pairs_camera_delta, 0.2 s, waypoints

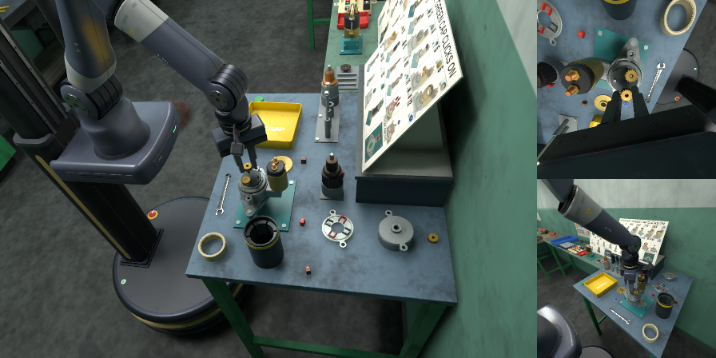R -51 -34 894, 13 64 76, -92 37 -15, 21. Base. Camera 793, -14 -63 -76

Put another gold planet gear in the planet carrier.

position x=+0 y=+4 z=+4 rotation rx=+0.3 ry=+0.2 rz=-0.2 grip=-6
